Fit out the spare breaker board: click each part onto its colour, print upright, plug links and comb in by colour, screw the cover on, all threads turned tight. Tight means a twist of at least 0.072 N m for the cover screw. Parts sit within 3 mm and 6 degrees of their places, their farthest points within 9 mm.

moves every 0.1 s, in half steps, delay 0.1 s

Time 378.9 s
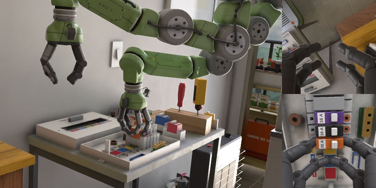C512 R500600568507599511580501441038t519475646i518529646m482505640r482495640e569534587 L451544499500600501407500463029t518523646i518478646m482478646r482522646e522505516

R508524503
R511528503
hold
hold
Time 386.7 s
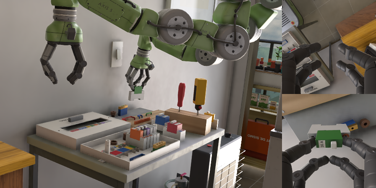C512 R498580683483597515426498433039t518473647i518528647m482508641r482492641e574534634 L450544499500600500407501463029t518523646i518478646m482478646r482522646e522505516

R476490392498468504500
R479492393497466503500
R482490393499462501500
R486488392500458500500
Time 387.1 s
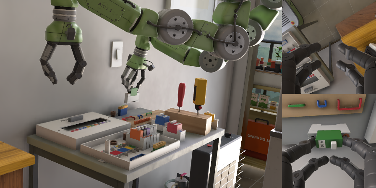C512 R492578660478597510445496417039t518473647i518528647m482509641r482491641e575538625 L450544499500600500407501463029t518523646i518478646m482478646r482522646e522505516

R489488392501456499500
R489486392501454499500
R492486392501452499500e493508466
R492486392503452497500
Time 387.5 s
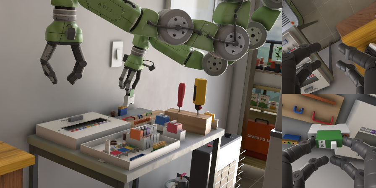C512 R490576636477597504476499403039t518473647i518528647m482509641r482491641e576540617 L450544499500600500407501463029t518523646i518478646m482478646r482522646e522506516

R492486392503450497500
R492486392501450499500
R494488391501450499500
R495486389503450500500
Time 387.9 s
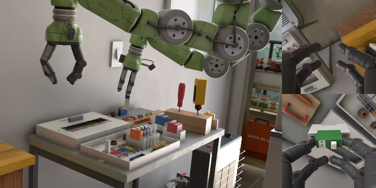C512 R487573612478597499513501401039t518473647i518528647m482509641r482491641e574540609 L450544499500600500407501463029t518523646i518478646m482478646r482522646e522506516

R496482391503450500500
R503482393501450499500
R512482393501450499500
R520480394500450500500
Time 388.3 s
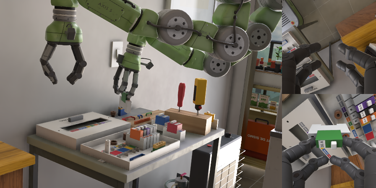C512 R488570588480598493548504412039t518473647i518528647m482509641r482491641e572538601 L450544499500600500407501463029t518523646i518478646m482478646r482522646e522506516

R530480398499450499500
R538490404497452497500
R542506415496456496500
R533532441496470496500 L504498502
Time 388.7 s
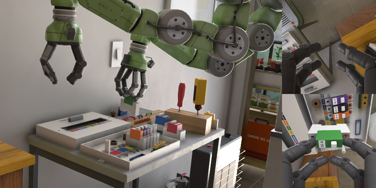C512 R495569567485598486576502434039t518473647i518528647m482509641r482491641e573537594 L450544499500600501407501463029t518523646i518478646m482478646r482522646e522506516

R520554466497482497500
R509564486
R506562497499498501500
R504562502
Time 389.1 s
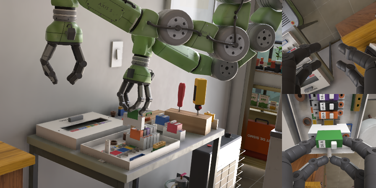C512 R497581563488598484581500441039t518473647i518528647m482509641r482491641e576540593 L450544499500600501407501463029t518523646i518478646m482478646r482522646e522506516

R504560502
R503548500
R503534500
R503518500
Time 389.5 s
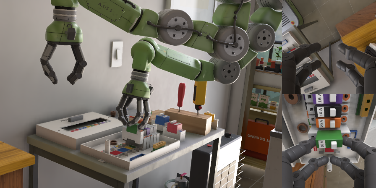C512 R497592563488598484581500441039t518473647i518528647m482509641r482491641e578543594 L450544499500600501407501463029t518523646i518478646m482478646r482522646e522506516

R504506502
hold
hold
R501498501
hold
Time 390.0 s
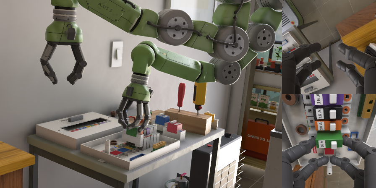C512 R497594563488598484581500441039t518473647i518528647m482509641r482491641e579543594 L450544499500600501407501463029t518523646i518478646m482478646r482522646e522506516

R503498500
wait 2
R504498504
R507500507
R507502507
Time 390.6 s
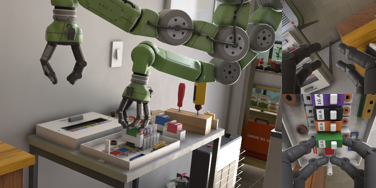C512 R497594564488598484581500441039t518473647i518528647m482509641r482491641e579543594 L450544499500600501407501463029t518523646i518478646m482478646r482522646e522506516

hold
R503502500
hold
R503504500
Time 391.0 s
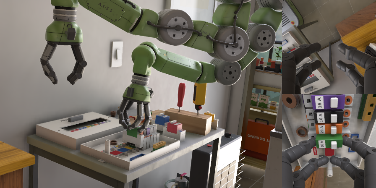C512 R498595564488598484581500441039t518473647i518528647m482509641r482491641e580544594 L450544499500600501407501463029t518523646i518478646m482478646r482522646e522506516

R503506500
R503508500
R503506500
hold
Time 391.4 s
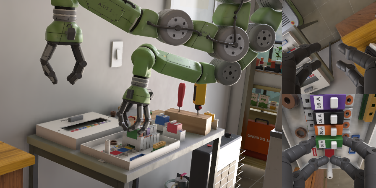C512 R497596564488598484581500441039t518473647i518528647m482509641r482491641e580544595 L450544499500600501407501463029t518523646i518478646m482478646r482522646e522506516

hold
R504500502
hold
R503500500t500518494i500473491m500495498r500505498
R503506500t500527489i500461483m500484491r500516491
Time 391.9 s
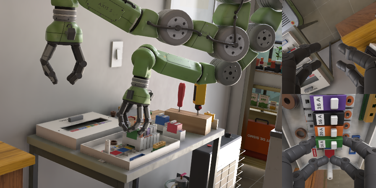C512 R498596564488598484581500441039t518473647i518528647m482509641r482491641e580544595 L450544499500600501407501463029t518523646i518478646m482478646r482522646e522506516

R503510500t500529488i500459481m500483490r500517490
R504514502t500531488i500457480m500483491r500517491
R506518500
R507522502
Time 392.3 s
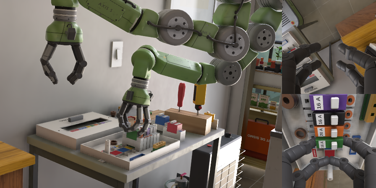C512 R497598564487598484581501441038t518474646i518528646m482505640r482495640e580544594 L451544499500600501407500463029t518523646i518478646m482478646r482522646e522506516

R508526503
R508524503
R510528502
R510530502
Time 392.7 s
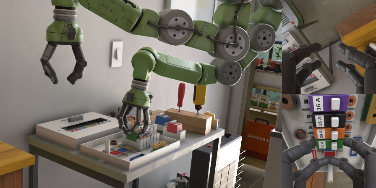C512 R497599564487598484581501441038t518474646i518528646m482505640r482495640e580544595 L451544499500600501407500463029t518523646i518478646m482478646r482522646e522506516

hold
hold
R507518502499500499500t500524492i500467488m500487493r500513493
R507506502t500508498i500488498m500495498r500505498
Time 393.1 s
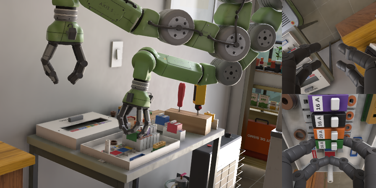C512 R497599564487598484580501441038t518474646i518528646m482505640r482495640e580544594 L451544499500600501407500463029t518523646i518478646m482478646r482522646e521506516

R504500502t500499500i500500501m500501500r500499500
R503496500t500499500i500501500m500501500r500499500
R503494500t500498500i500501500m500502500r500498500
Rt500498500i500501500m500502500r500498500
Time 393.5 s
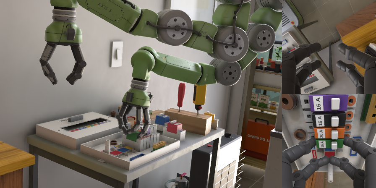C512 R497598564488598484580500441043t518472647i518531647m482507641r482493641e580544594 L450544499500600501407501463029t518523646i518478646m482478646r482522646e522506516

Rt500495500i500504500m500508502r500492502
Rt500489500i500511500m500523505r500477505
Rt500491500i500510500m500525505r500476505
R504500499t500496500i500505500m500521504r500479504
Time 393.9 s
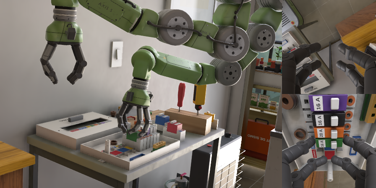C512 R497598564487598484581500441056t518464647i518537647m482520644r482480644e580544595 L450544499500600501407501463029t518523646i518478646m482478646r482522646e522506516

Ri500499500
Ri500497500m500506501r500494501
Rm500503500r500497500
hold
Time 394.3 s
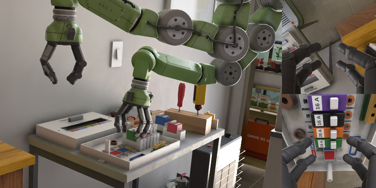C512 R498598564487598484580500441059t518463647i518538647m482536647r482464647e580544595 L450544499500600501407501463029t518523646i518478646m482478646r482522646e522506516

R503496500t500498500i500502500m500504500r500496500 L504498499500498500500t500503500i500496500m500496500r500504500
R501482501t500494500i500506500m500507500r500493500 L507498493500490500500t500505500i500495500m500495500r500505500
R503464503 L511498485500478500500r500505500
R502446509500504500500 L517498474500460500500
R503434519500510500500 L522500464500446500500
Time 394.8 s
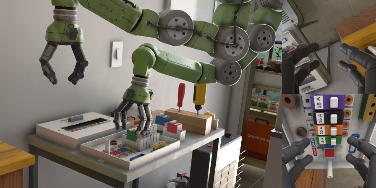C512 R498593564487598484580500440069t518458647i518542647m482542647r482458647e580543595 L451544497500600501412501452038t518527646i518474646m482474646r482527647e522506515

R505428536501518501500 L525500456499436501500
R507426550501524501500r500499500 L525500453497430500500
R506426564501532501500 L525500453500428500500
R504426577501538501500 L525498453500428500500
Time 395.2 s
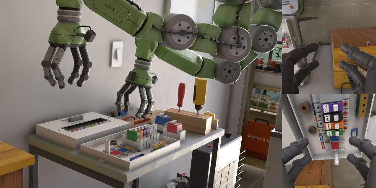C512 R498578572484598486571502429071t518457647i518543647m482543647r482457647e580542597 L456545487500600500445500417039t518528646i518473646m482473646r482527647e524509512

R504428582501540501500 L527498452500428500500
R505428584503542500500 L527500452500428500500
R506426585503544500500 L527500452500428500500
R506426585503542500500 L527500452499428499500
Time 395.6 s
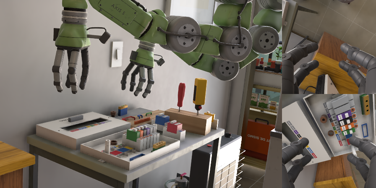C512 R498562590479597492547503412071t518457647i518543647m482543647r482457647e579538602 L461545477500600501495501400039t518528646i518473646m482473646r482528647e526510508

R505426587504542502500 L527498452499428499500
R503428588504544502500 L525498453500428500500
R503436591503544500500 L525498453500428500500
R503446596501542501500 L525498453499430501500
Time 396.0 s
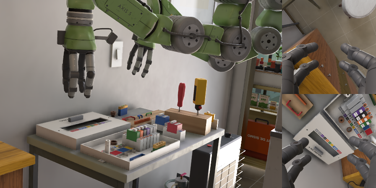C512 R499547608476597501517505402071t518457647i518543647m482543647r482457647e577529608 L466545467500600501547500412039t518528646i518473646m482473646r482528647e527510504

R498468603501540504500 L525500456499434501500
R493492606503538506500 L522500462500442500500
R487520603501534507500 L516498473499456499500
R483542598501528507500e489524521 L511498482499472499500e502490493
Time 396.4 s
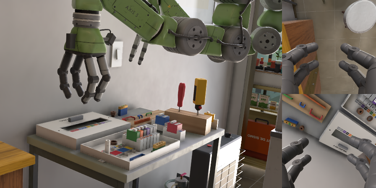C512 R497542630475596508488505401071t518457647i518543647m482543647r482457647e574528616 L470545458500600501582500442039t518528646i518473646m482473646r482528647e528510500

R481560592502522509500 L508498491500486500500
R482566585501518510500 L506498497
R483570583499516511500
R481568581501516513500
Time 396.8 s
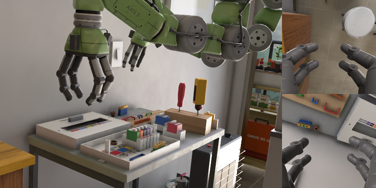C512 R492555650472595512471504404071t518457647i518543647m482543647r482457647e575534622 L471545456500600501587500450039t518528646i518473646m482473646r482528647e529509500

R481570581502518511500
R481570581501518510500
R481572578501516510500
R483572574504514510500
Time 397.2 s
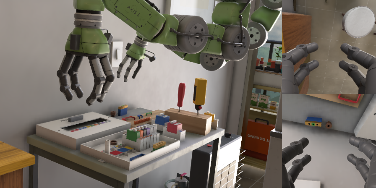C512 R488570668468593516459501409071t518457647i518543647m482543647r482457647e575536628 L471545456500600500587500450039t518528646i518473646m482473646r482528647e528509500

R485574564504512510500
R489574550502510509500
R494574535503508506500
R497570521
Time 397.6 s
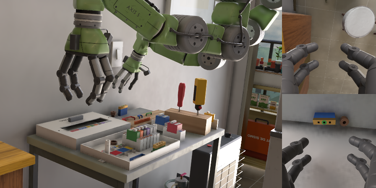C512 R484586681464591520451500413071t518457647i518543647m482543647r482457647e574536632 L471545456500600500586500450039t518528646i518473646m482473646r482528647e528509500

R500556508501502501500
R501538501
R501520499
R501508499
